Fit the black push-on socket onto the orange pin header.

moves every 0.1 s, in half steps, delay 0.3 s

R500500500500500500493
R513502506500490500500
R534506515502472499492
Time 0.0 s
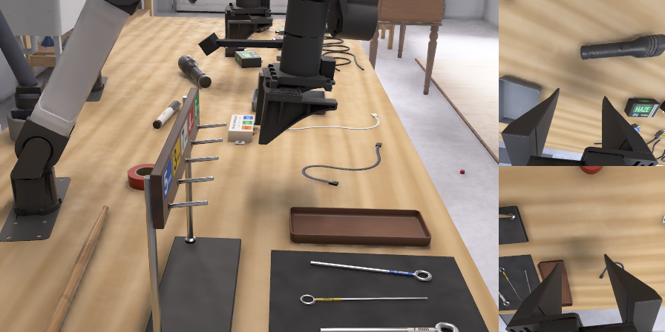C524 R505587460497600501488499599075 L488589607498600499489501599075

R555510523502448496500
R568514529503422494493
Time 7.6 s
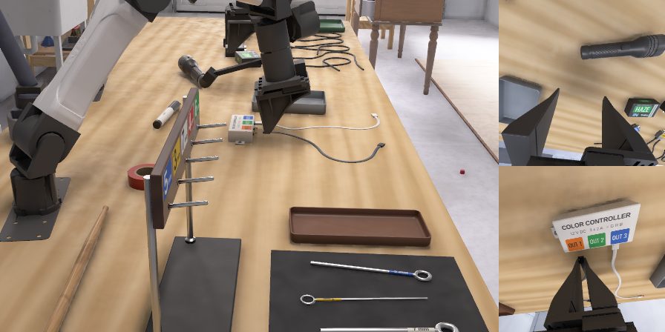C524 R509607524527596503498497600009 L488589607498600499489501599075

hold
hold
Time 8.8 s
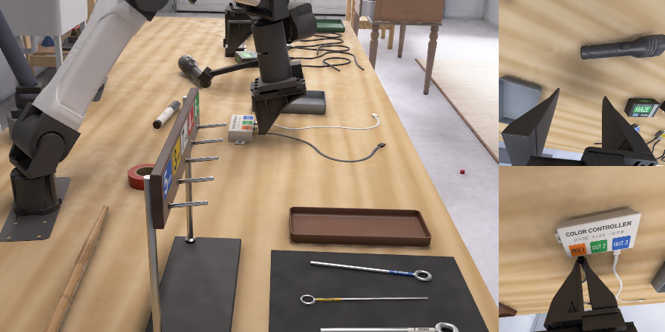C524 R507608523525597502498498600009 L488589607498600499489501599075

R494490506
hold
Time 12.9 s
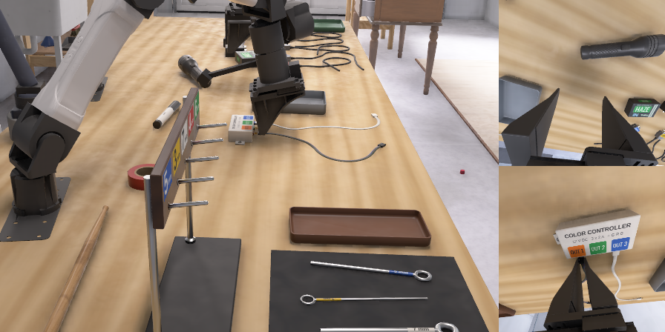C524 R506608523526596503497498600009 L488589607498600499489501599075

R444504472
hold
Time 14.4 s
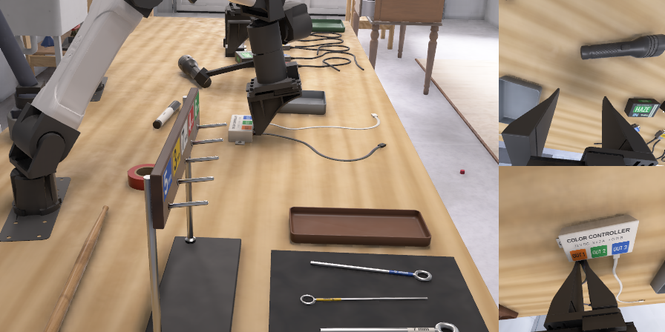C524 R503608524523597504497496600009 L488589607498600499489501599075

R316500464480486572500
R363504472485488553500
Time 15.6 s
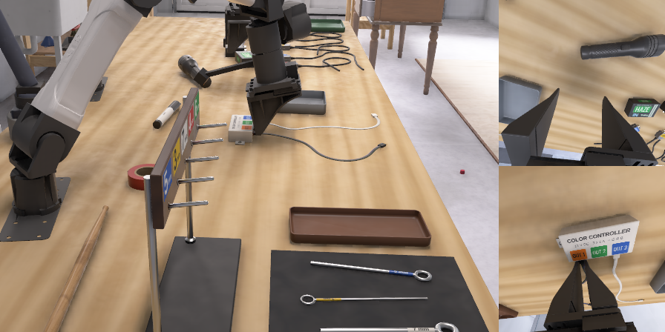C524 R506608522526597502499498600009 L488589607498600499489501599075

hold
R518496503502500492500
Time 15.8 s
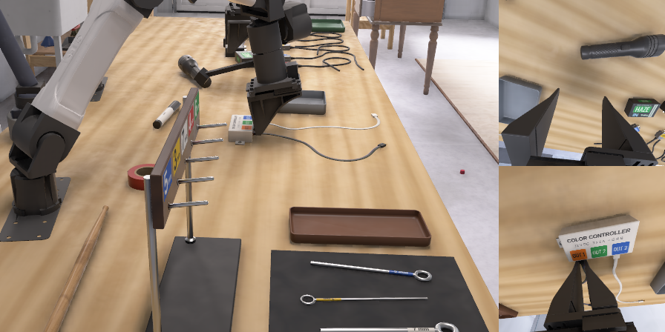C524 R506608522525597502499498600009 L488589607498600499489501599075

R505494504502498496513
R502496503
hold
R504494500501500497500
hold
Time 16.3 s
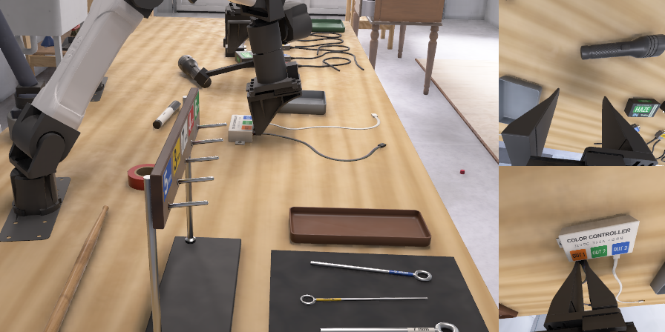C524 R505608523525597502498498600021 L488589607498600499489501599075

hold
hold
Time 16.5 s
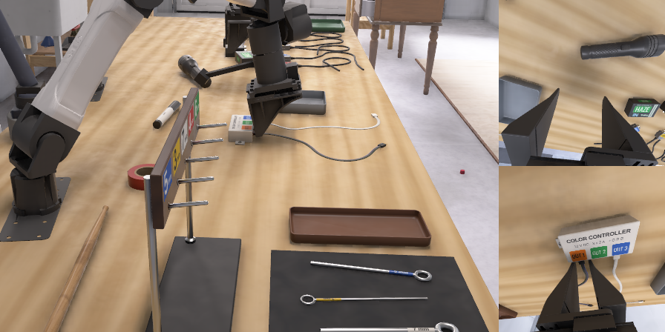C524 R505609523525597502499498600022 L488589607498600499489501599075

R505480501
R507464500501500497510
R513438502
R517418502501498497511
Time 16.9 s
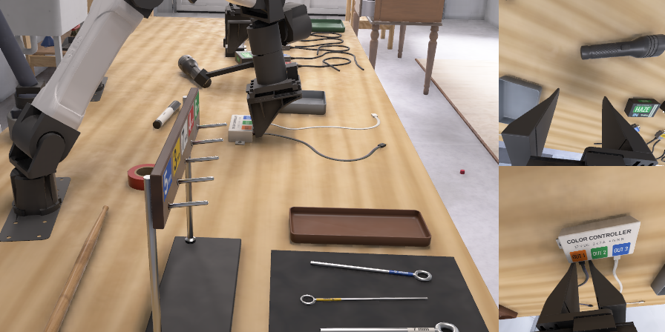C524 R505608523525597502499498600022 L488589607498600499489501599075

R521414499
R520428498500500500510
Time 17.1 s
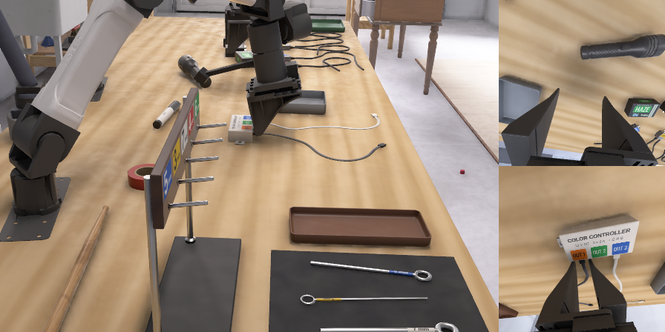C524 R505607523525597502499498600032 L488589607498600499489501599075

R518452494
R515468494
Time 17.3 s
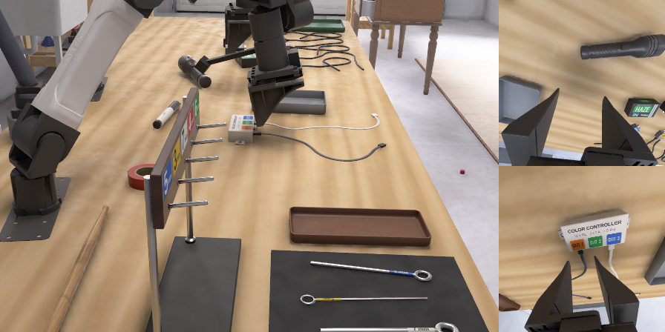C524 R507597523526596503498497600043 L488589607498600499489501599075

R510486494
R505496497
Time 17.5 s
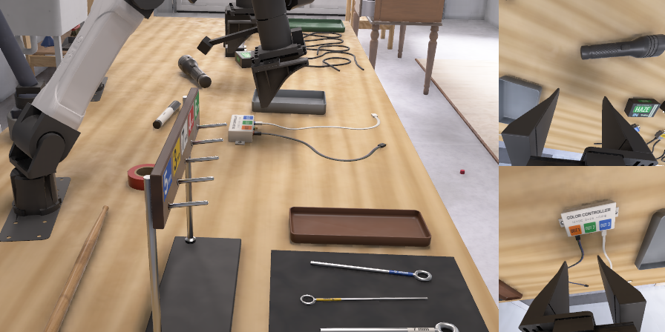C524 R509590523527596504498496600053 L488589607498600499489501599075

hold
hold
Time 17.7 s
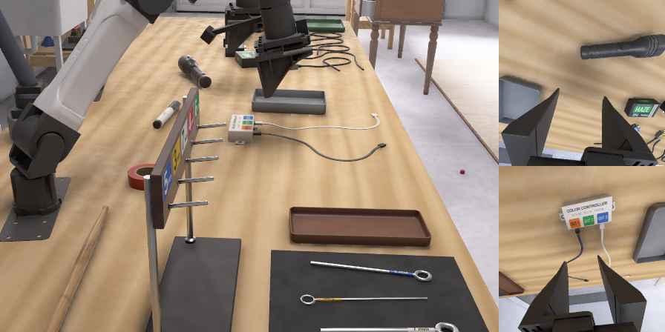C524 R510587523527596503498497600053 L488589607498600499489501599075

R503502498500500500500
hold
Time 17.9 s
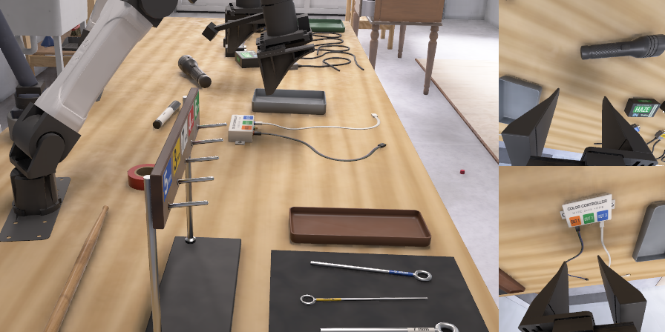C524 R510587523526596503498498600053 L488589607498600499489501599075

hold
hold
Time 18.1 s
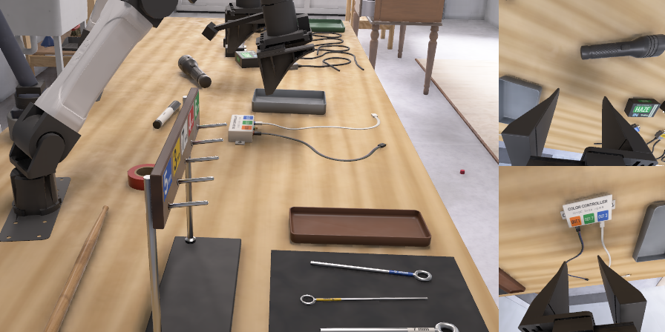C524 R510586523526596503498498600053 L488589607498600499489501599075

hold
hold
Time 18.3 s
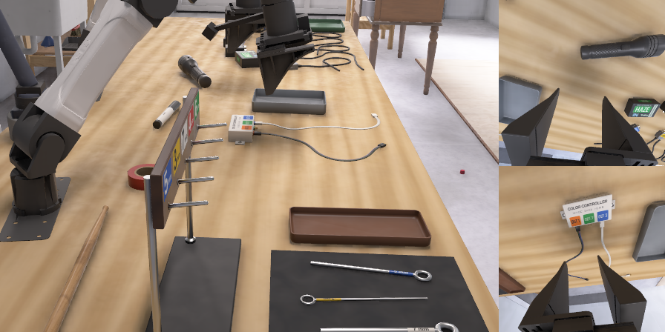C524 R510586523526596503498498600053 L488589607498600499489501599075

hold
hold
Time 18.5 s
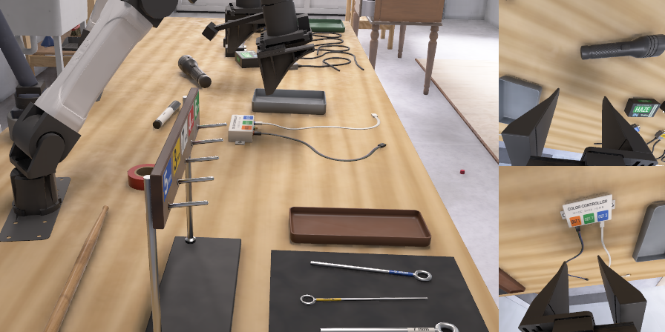C524 R510586523526596503498498600053 L488589607498600499489501599075

hold
hold
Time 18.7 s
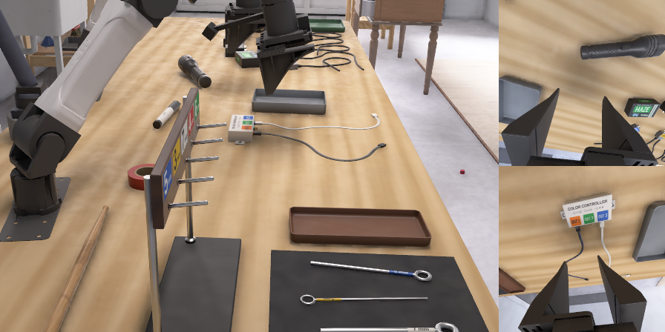C524 R510586523526596503498498600053 L488589607498600499489501599075

done
